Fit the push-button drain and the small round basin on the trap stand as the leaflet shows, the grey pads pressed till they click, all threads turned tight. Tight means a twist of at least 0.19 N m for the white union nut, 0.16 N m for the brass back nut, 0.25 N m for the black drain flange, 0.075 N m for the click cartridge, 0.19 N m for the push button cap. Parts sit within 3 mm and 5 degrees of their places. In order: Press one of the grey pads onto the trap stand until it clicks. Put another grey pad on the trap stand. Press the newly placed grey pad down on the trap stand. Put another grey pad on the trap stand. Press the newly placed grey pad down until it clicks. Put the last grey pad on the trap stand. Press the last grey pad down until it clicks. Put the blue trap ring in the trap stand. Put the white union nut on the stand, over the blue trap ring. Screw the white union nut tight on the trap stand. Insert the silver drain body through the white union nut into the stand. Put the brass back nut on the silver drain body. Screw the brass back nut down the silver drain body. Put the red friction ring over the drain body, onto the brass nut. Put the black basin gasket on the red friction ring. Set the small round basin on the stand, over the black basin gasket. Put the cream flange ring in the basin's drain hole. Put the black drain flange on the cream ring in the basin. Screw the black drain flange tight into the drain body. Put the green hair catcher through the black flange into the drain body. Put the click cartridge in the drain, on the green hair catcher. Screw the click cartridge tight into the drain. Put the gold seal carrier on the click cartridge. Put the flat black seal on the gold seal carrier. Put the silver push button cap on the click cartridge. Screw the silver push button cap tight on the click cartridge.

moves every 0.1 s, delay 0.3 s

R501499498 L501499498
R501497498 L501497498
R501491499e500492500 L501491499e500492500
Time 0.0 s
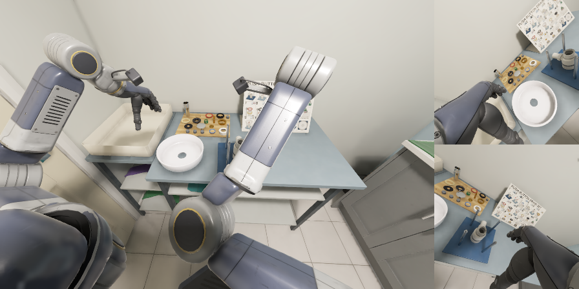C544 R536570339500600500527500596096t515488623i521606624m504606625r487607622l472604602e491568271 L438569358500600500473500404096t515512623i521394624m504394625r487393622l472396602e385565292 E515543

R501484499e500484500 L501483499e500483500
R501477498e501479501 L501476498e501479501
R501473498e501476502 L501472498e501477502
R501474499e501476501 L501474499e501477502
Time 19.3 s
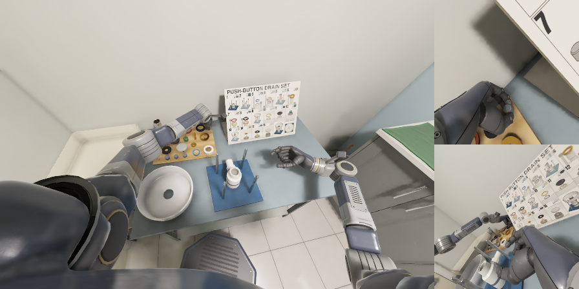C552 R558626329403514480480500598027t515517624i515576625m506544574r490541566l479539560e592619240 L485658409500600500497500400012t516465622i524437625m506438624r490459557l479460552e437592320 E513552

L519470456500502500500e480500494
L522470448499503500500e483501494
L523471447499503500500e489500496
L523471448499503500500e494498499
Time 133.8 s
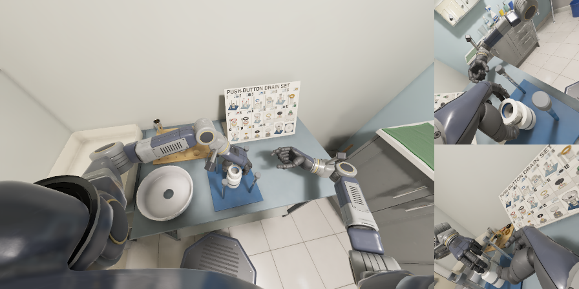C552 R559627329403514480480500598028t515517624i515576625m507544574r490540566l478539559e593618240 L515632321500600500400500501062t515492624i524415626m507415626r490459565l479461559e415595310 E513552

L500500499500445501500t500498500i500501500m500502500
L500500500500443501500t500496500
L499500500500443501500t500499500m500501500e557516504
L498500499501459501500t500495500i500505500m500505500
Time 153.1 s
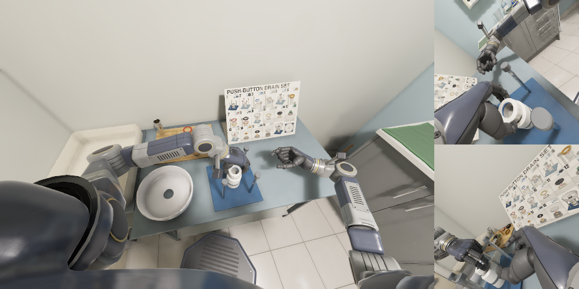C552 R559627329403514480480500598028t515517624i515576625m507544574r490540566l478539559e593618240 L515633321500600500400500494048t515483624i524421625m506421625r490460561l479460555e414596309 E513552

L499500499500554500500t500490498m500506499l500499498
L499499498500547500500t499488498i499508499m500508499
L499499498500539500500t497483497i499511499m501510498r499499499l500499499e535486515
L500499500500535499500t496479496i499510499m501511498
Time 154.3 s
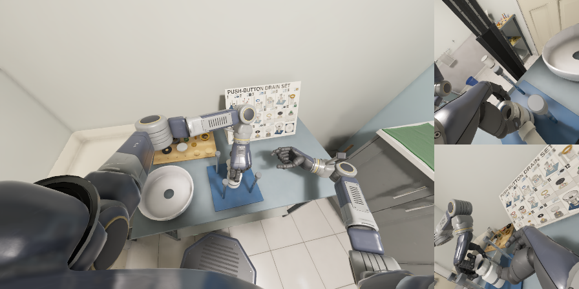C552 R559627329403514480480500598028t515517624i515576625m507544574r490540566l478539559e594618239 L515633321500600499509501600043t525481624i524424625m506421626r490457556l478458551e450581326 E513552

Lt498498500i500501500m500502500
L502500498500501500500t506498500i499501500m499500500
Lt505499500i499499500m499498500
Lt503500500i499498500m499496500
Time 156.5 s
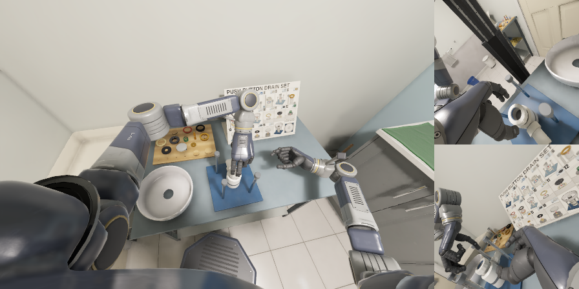C552 R559627329403514480480500598028t515517624i515576625m507544574r490540566l478539559e593618239 L514617322500600501506499600061t515491625i524415625m506415626r490459566l478461559e447571328 E513552

L451487535500465500500t501488498i500506499m500506498r500500498l501500498e446496484
L451492535500465500500t500498500i500502500m500501500r500501500l501500500e453498482
L453496535500465500500t500501500i500499500m500498500l500500501e456501478
L453502535500465500500e463504478
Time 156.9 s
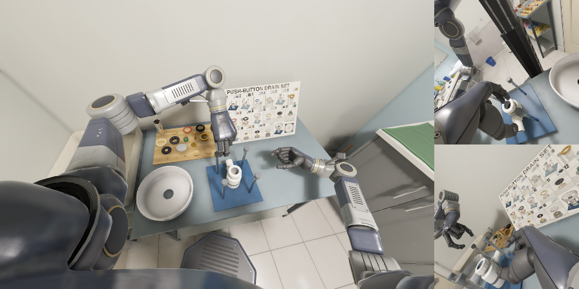C552 R559627329403514480480500598028t515517624i515576625m507544574r490540566l478539559e593618239 L497608335500600500462500592052t515487625i523420625m506420625r490459566l478461559e427564326 E513552

L453507535500465500500r500500501e467505477
L453512535500465500500e472506478
L453515535501465501500t500501500e476506479
L453515534501465501500e481507482
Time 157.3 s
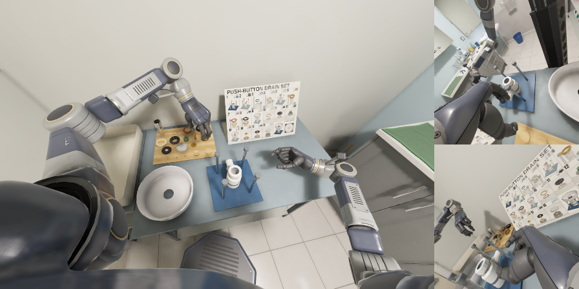C552 R559627329403514480480500598028t515517624i515576625m507544574r490540566l478539559e593618239 L476607352501600500419501559051t515486625i524420625m506420625r490460566l478461560e407564317 E513552

L453515534500465500500e484508482
L453515534501466500500e488507486
L453516535501466501500e491505488
L454516535501465501500e494504492
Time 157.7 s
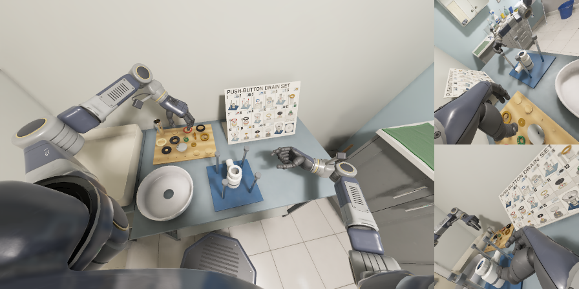C552 R559627329403514480480500598028t515517624i515576625m507544574r490540566l478539559e594618239 L455614368500600499400500509052t515487625i524420625m506419625r490460566l478461560e396567307 E513552

L454515535501465500500e497504496
L454515535501465500500e500503500
L456516533500466501500e503502503
L463519528500471501500e506504506
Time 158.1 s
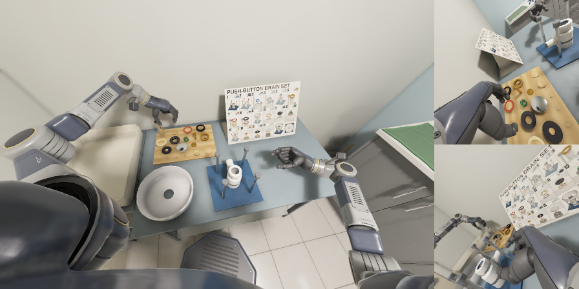C552 R559627329403514480480500598028t515517624i515576625m507544574r490540566l478539559e594618239 L434621384500600499410500457052t515487625i523420625m506419625r490460566l478461560e391569301 E513552

L473519521501479501500e507505507
L487511511501489501500
hold
L502499499
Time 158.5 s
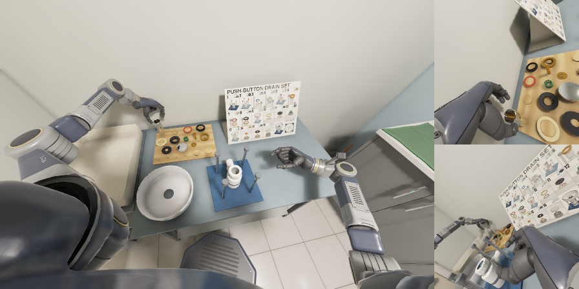C552 R559627329403514480480500598028t515517624i515576625m507544574r490540566l478539559e594618239 L416629398501600499440500420052t515487625i523420625m506419625r490460566l478461560e392570302 E513552

hold
hold
hold
hold
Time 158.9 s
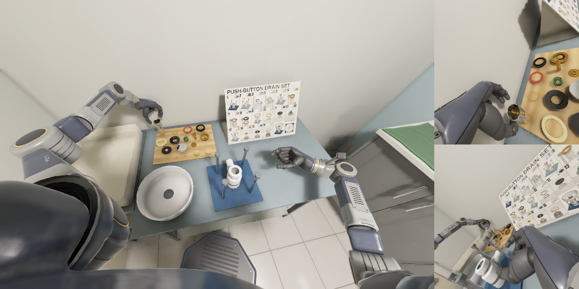C552 R559627329403514480480500598028t515517624i515576625m507544574r490540566l478539559e594618239 L413631400500600500445500417052t515487625i523420625m506419625r490460566l478461560e393571303 E513552

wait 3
L501499498
L502498498
hold
L501499499
hold
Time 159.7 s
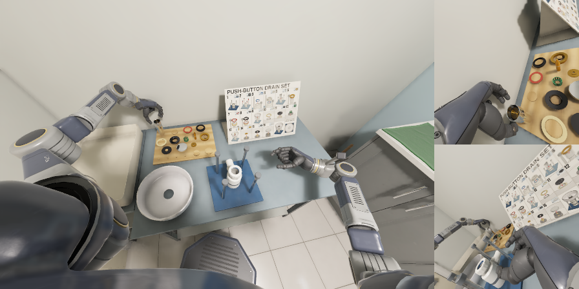C552 R559627329403514480480500598028t515517624i515576625m507544574r490540566l478539559e594618239 L414631399500600500444500417052t515487625i523420625m506419625r490460566l478461560e393571303 E513552

hold
L500510499
L500520499
L501521499
L501516499501500500500
L500508499
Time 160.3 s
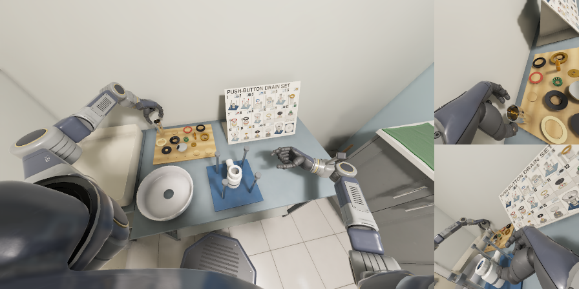C552 R559627329403514480480500598028t515517624i515576625m507544574r490540566l478539559e594618239 L414633400500600500444500417052t515487625i523420625m506419625r490460566l478461560e393572303 E513552

hold
hold
Lt500496500i500504500m500504500
Lt500488500i500512500m500511500
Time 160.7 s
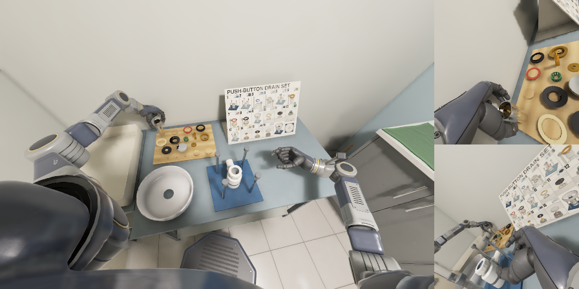C552 R559627329403514480480500598028t515517624i515576625m507544574r490540566l478539559e594618239 L414640399500600500444500417052t515487625i523420625m506419625r490460566l478461560e395577303 E513552

Lm500511500
Lt500493499i500503500m500502500r500500499l501500499
Lt501485496i499505498m500505498r500500497l501500497
Lt502476492i499510497m500509496
Lt502475492i499514496m500512496r500500497
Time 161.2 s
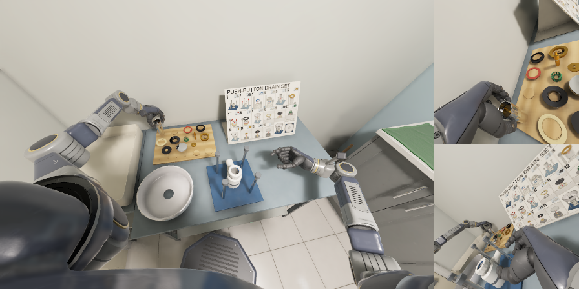C552 R559627329403514480480500598028t515517624i515576625m507544574r490540566l478539559e594618239 L414640400500600500444500417035t515478625i524429625m506428625r490460566l478461560e395577303 E513552

Lt502476493i498516497m500514496r500500497l501500497
Li498516496
Lr500500497
Lt502477493i498513497m500511497r500500497l500500498
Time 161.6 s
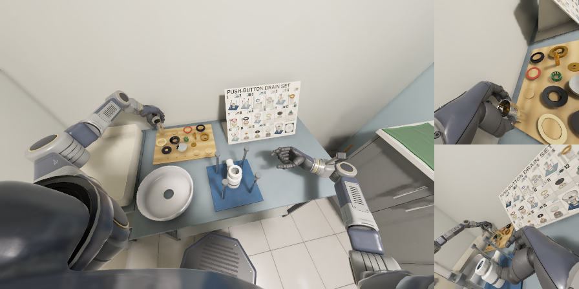C552 R559627329403514480480500598028t515517624i515576625m507544574r490540566l478539559e594618239 L414640399500600500444500417030t515474623i524428625m506428624r490460563l479461557e395577303 E513552

L501497498t502480494i498511497m500509497l500500498
L504487495t502482495i498510498m500508498r500499498l500500498
L509477490t502483496i499509498r500499498l500499498e490487494
L521475477t502484496m500507498e482483483
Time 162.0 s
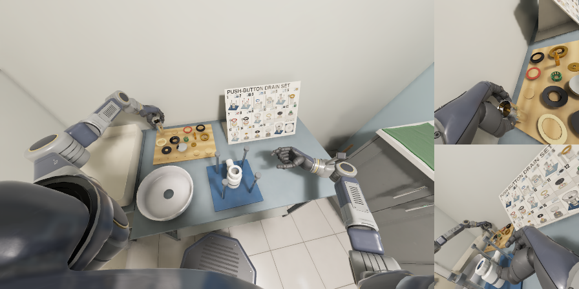C552 R559627329403514480480500598028t515517624i515576625m507544574r490540566l478539559e594618239 L414640400500600500444500417030t515475624i524430625m506430625r490460560l479461554e395577303 E513552

L533478465t502485496r499499499e479484477
L539481458i498508498l500499499e481483477
L540482458t501486497r499498499e485481480
L540483458t501485496i498509498l500499499e489481484
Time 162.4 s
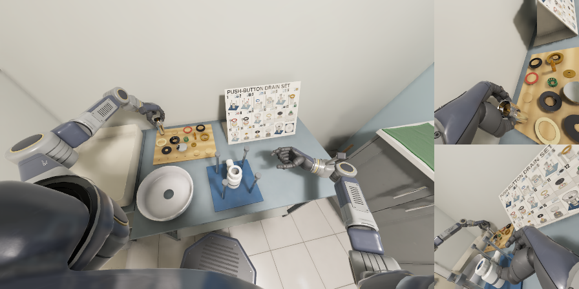C552 R559627329403514480480500598028t515517624i515576625m507544574r490540566l478539559e594618239 L419633395500600500444500417031t515475624i524430625m506429625r491460557l479460552e390572298 E513552

L541483458t501483496i499510498m500508497e492480488
L541482458499501499500r500499499e495477493
L540482458t501482495
L540482458
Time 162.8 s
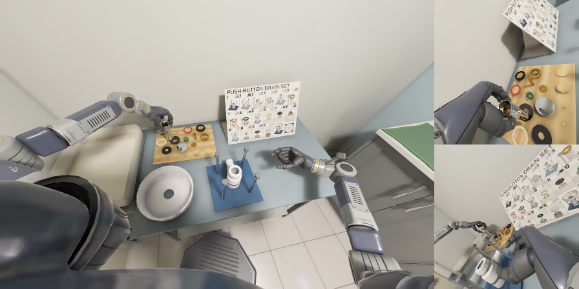C552 R559627329403514480480500598028t515517624i515576625m507544574r490540566l478539559e594618240 L436626377500600501444500417031t515476624i523429625m506429625r490458556l478459551e382564289 E513552

L540482458500501500500
L539483458
L539483459e508485512
L540483459t501483496e511485518
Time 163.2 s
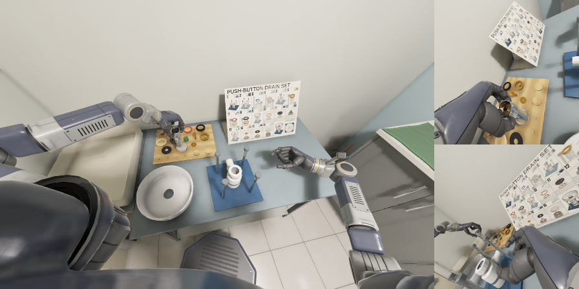C552 R559627329403514480480500598028t515517624i515576625m507544574r490540566l478539559e594618239 L453617359500600500444500417031t515475624i524430625m506430625r490457556l478459551e380554285 E513552

L540482458e513488522
L540483458e520489529
L540484461e526491536
L543487468499501500500e537506546
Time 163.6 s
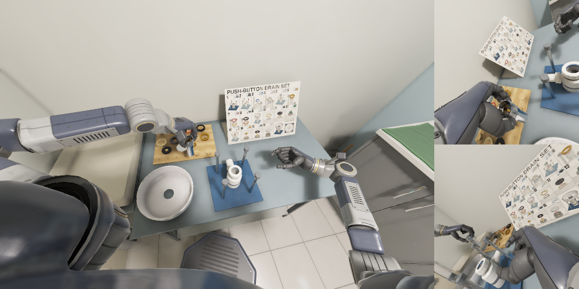C552 R559627329403514480480500598028t515517624i515576625m507544574r490540566l478539559e594618240 L470611340500600501443500418031t515475624i524430625m506430625r490457556l478459551e383548290 E513552

L547492476e548508551
L552497486t501484496i499509498m500507498e559499549
L554501494e564498542
L548507498500501500500e555503530
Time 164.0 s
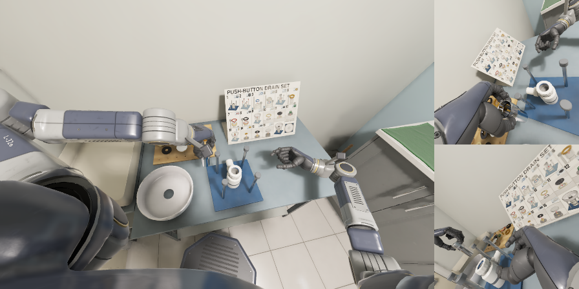C552 R559627329403514480480500598028t515517624i515576625m507544574r490540566l478539559e594618240 L488604324500600501442500418031t515476624i524430625m506430625r490457556l478459551e394546306 E513552

L537512499e542506519
L519508499
Lt502485496i498508498
L498499499
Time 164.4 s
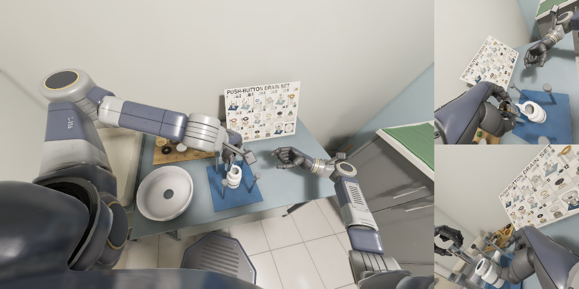C552 R559627329403514480480500598028t515517624i515576625m507544574r490540566l478539559e593618239 L511605320499600500442499419031t515476624i524430625m506430625r490457556l478459551e420547323 E513552

hold
Lt501484496i499509498
Lt501483496
L499500500i499510497m500508497
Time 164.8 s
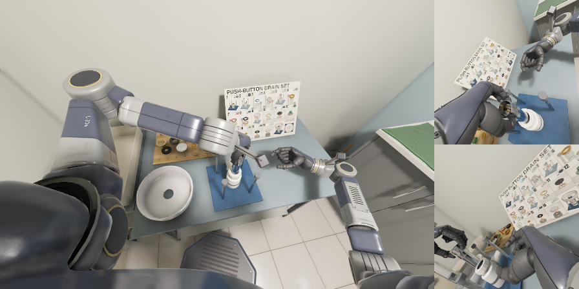C552 R559627329403514480480500598028t515517624i515576625m507544574r490540566l478539559e593618239 L516607320500600500442500419031t515476624i524430625m506430625r490457556l478459551e426548325 E513552

L498500500
hold
hold
Lt501481495
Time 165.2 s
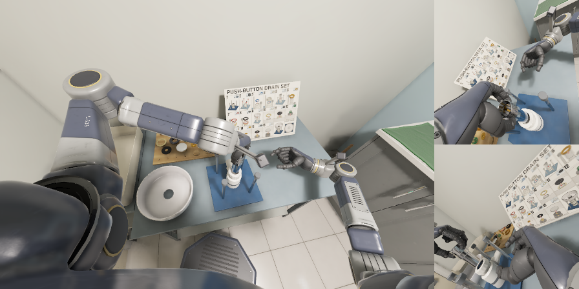C552 R559627329403514480480500598028t515517624i515576625m507544574r490540566l478539559e593618239 L516608320500600500442500419031t515476624i524430625m506430625r490457556l478459551e426548325 E513552

hold
hold
Lt502481495
hold
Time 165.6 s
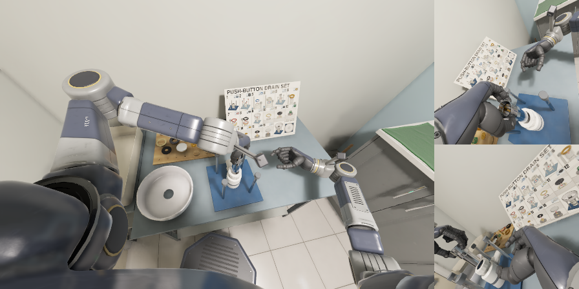C552 R559627329403514480480500598028t515517624i515576625m507544574r490540566l478539559e593618239 L516608321500600500442500419031t515476624i524430625m506430624r490457556l478459551e426548325 E513552

hold
L499506498
L499513498
L499516498
L499517499
L499516499
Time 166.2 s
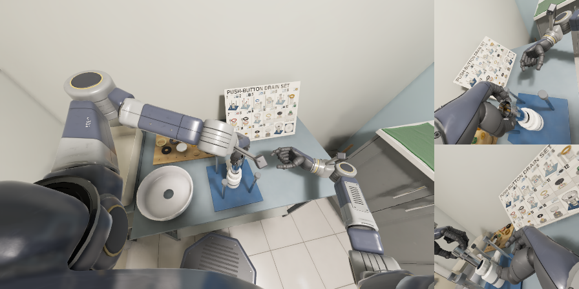C552 R559627329403514480480500598028t515517624i515576625m507544574r490540566l478539559e593618240 L516610320500600500442500419031t515476624i524430625m506430624r490457556l478459551e426549326 E513552

L499514499e500506501
L499508499
hold
hold
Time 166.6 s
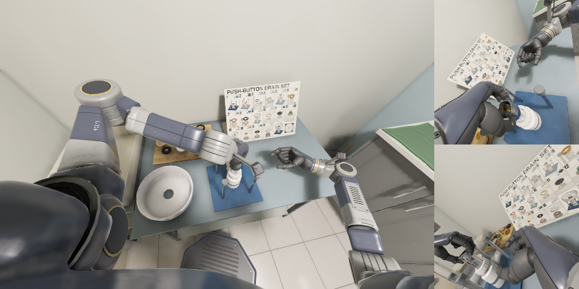C552 R559627329403514480480500598028t515517624i515576625m507544574r490540566l478539559e593618239 L516617320500600500442500419031t515476624i524430625m506430624r490457556l478459551e426554326 E513552

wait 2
L499500499t501490498i499505499m500504499
Lt499500500i500501500m500501500
Lt500502500i500498500m500498500
Lt500502500i500497500m500497500
Lt500503500i500496500m500496500
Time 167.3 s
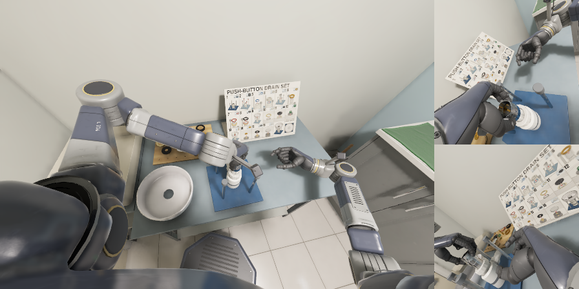C552 R559627329403514480480500598028t515517624i515576625m507544574r490540566l478539559e593618239 L515619320500600500442500419031t515476624i524430625m506430624r490457556l478459551e427555326 E513552

Lt500508500i500492500m500492500r500501502l500501501
Lt500508500r500502506l501502505
L500499499r500501504l500501504
Lm500498501r500501503l501502504
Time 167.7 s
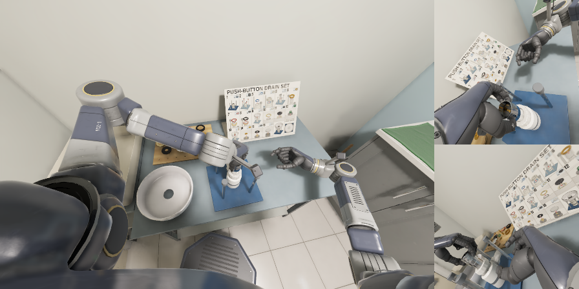C552 R559627329403514480480500598028t515517624i515576625m507544574r490540566l478539559e593618240 L515619320500600500442500419037t515479624i524427625m506427625r490457556l478459551e427555326 E513552

Lr500501505l500501504
hold
Lr500500504l500499503
Ll501500502
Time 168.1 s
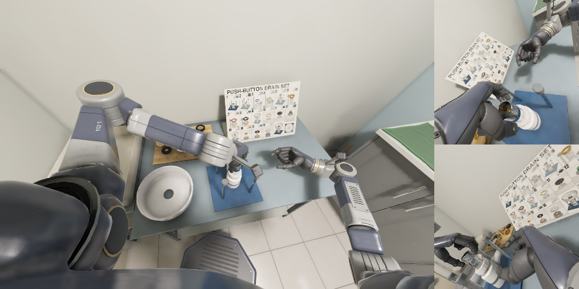C552 R559627329403514480480500598028t515517624i515576625m507544574r490540566l478539559e593618240 L516619320500600500442500419051t515487624i524420625m506420625r490459560l478460555e427555326 E513552

Lr500500501
hold
L499492499
L498478499
L493464497t500508500i500491501m500492500e490479495
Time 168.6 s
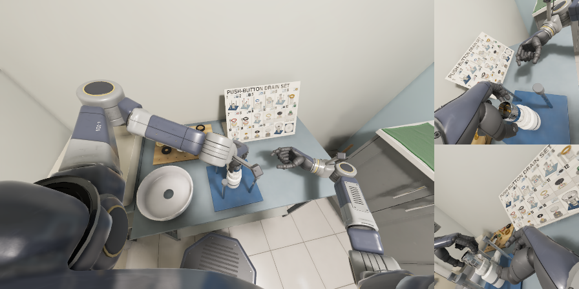C552 R559627329403514480480500598028t515517624i515576625m507544574r490540566l478539559e593618240 L516619320500600500442500419052t515487624i524420625m506420626r490460566l479461559e427555326 E513552

L484454493e480472490
L477454495500501500500e471474484
L473461505
L472475521500501500500
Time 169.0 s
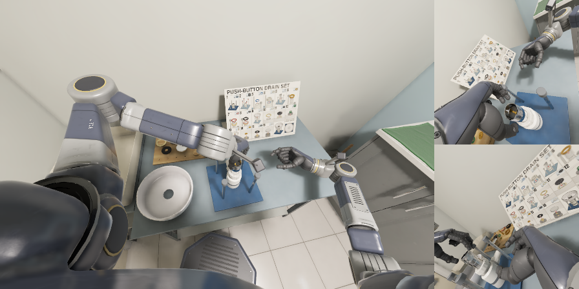C552 R559627329403514480480500598028t515517624i515576625m507544574r490540566l478539559e593618239 L514610320500600500442500419055t515488624i524419625m506418626r490460566l479461560e425549325 E513552

L472490538
L471501549e467515480
L471506553500501500500e472516482
L471507554e482517487
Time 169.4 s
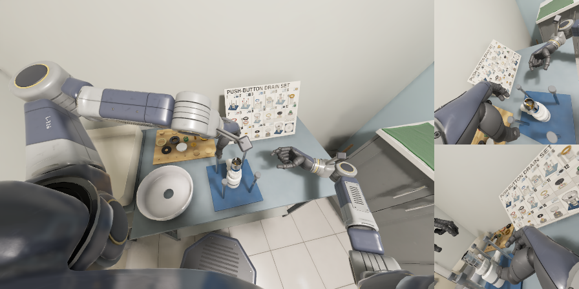C552 R559627329403514480480500598028t515517624i515576625m507544574r490540566l478539559e593618240 L504593324500600501441500419068t515495624i524412626m506412626r490460566l479461560e410542318 E513552

L471506554e487517491
L471506554e493514495
L472507554e499513500
L472507554501501500500e501514502
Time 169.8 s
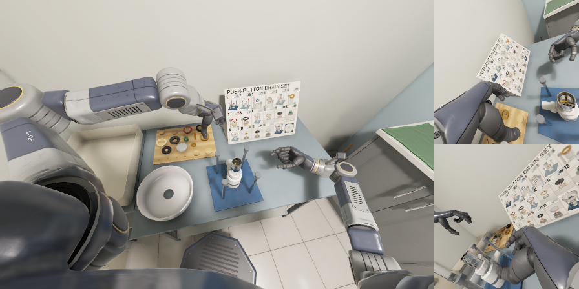C552 R559627329403514480480500598028t515517624i515576625m507544574r490540566l478539559e594618240 L492595347500600500440500420068t515495624i524412626m506412626r490460566l479461560e398549310 E513552

L472507553e506513507
L476510547e510514509
L482514538e511514509
Re502501500 L490521526e510513508
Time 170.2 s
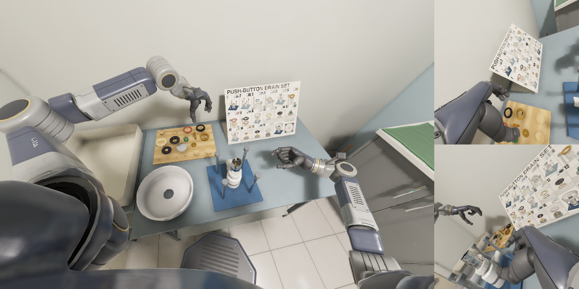C552 R559627329403514480480500598028t515517624i515576625m507544574r490540566l478539559e594618239 L479598371500600500439500421068t515495624i524412626m506412626r490460566l479461560e397555309 E513552

L498527513e508514506
L504531505e507518504
L506532502e506518502
L506535500e506516502
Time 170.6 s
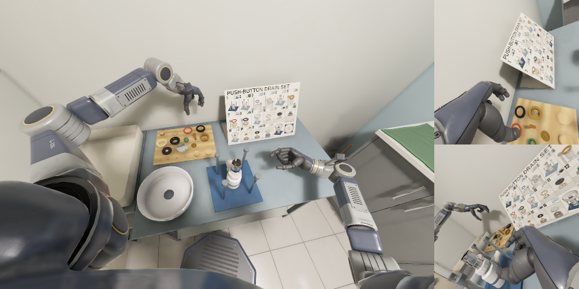C552 R559628329403514480480500598028t515517624i515576625m507544574r490540566l478539559e594618239 L471606389500600500439500421068t515495624i524412626m506412626r490460566l479461560e401562312 E513552

L506534500
L506534500
L506534500
L506535500e510518502
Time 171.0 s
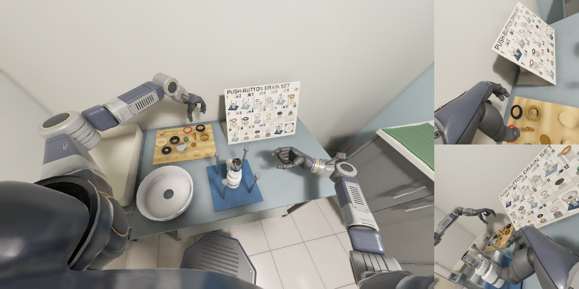C552 R559627329403514480480500598028t515517624i515576625m507544574r490540566l478539559e594618239 L473620391500600500439500421068t515495624i524412626m506412626r490460566l479461560e403569313 E513552

L506534500e510516502
L506534500e511516502
L506534500e512517501
L505526499e511515501
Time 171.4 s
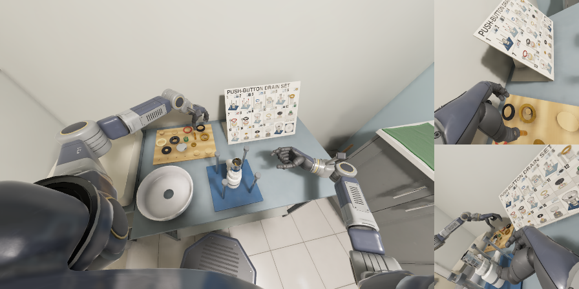C552 R559627329403514480480500598028t515517624i515576625m507544574r490540566l478539559e594618239 L476636392500600500439500421068t515495624i524412626m506412626r490460566l479461560e407577314 E513552

L502511499e506507501
L500501499e502501501
Le501499501
hold
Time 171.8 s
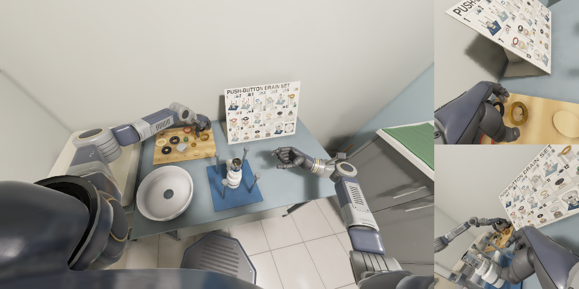C552 R559627329403514480480500598028t515517624i515576625m507544574r490540566l478539559e594618239 L478650392500600500439500421068t515495624i524412626m506412626r490460566l479461560e411583314 E513552

hold
hold
hold
hold
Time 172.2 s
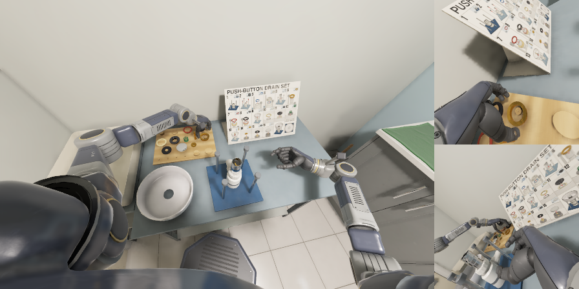C552 R559627329403514480480500598028t515517624i515576625m507544574r490540566l478539559e594618239 L478650392500600500439500421068t515495624i524412626m506412626r490460566l479461560e411584314 E513552

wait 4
L501509497
L502518496500501500500
L502519497
L501514498
L500507499
L500501499
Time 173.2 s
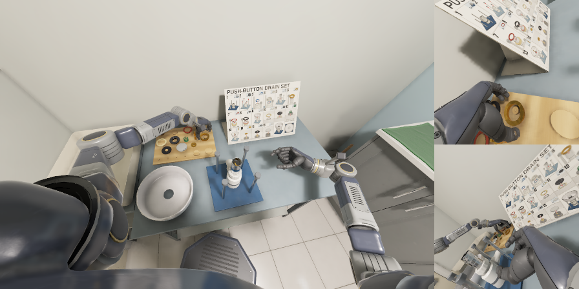C552 R559627329403514480480500598028t515517624i515576625m507544574r490540566l478539559e594618239 L479655391500600500439500421068t515495624i524412626m506412626r490460566l479461560e412586313 E513552

hold
Lt500495500i499502500m500504500
Lt500488500i499509500m500512500
Lt500488500
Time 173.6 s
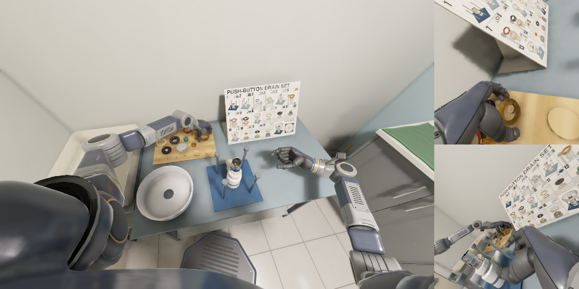C552 R559627329403514480480500598028t515517624i515576625m507544574r490540566l478539559e594618239 L479658391500600500438500421068t515495624i524412626m506412626r490460566l479461560e413588313 E513552

Lt500489500i500510500m500511500
Lt500498499i500500499m500502499
Lt501489499i500503499m500506498r500499498l500499498
Lt501480497i499507499m500509497r500500497l501500497
Lt501477496i499510499m500511497
